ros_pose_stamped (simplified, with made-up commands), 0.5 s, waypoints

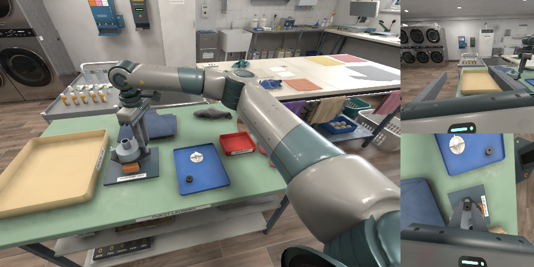R 654 -37 132, 0 0 -100, -81 59 1, 24. L 393 512 303, 97 -22 -7, -21 -97 13, 128. Base. Head -25 40. Camera 131 -34 566, 69 -33 -64, -43 -90 0
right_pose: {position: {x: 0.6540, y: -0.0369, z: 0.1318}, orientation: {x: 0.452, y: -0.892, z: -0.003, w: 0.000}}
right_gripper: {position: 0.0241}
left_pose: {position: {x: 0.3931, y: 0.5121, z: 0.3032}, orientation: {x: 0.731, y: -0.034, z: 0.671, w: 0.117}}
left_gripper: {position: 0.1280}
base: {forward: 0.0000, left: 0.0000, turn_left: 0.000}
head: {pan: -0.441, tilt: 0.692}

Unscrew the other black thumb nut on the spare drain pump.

right_pose: {position: {x: 0.6538, y: -0.0368, z: 0.1329}, orientation: {x: 0.162, y: -0.987, z: -0.002, w: 0.000}}
right_gripper: {position: 0.0351}
left_pose: {position: {x: 0.3928, y: 0.5118, z: 0.3034}, orientation: {x: 0.731, y: -0.034, z: 0.672, w: 0.117}}
base: {forward: -0.0001, left: -0.0001, turn_left: 0.000}
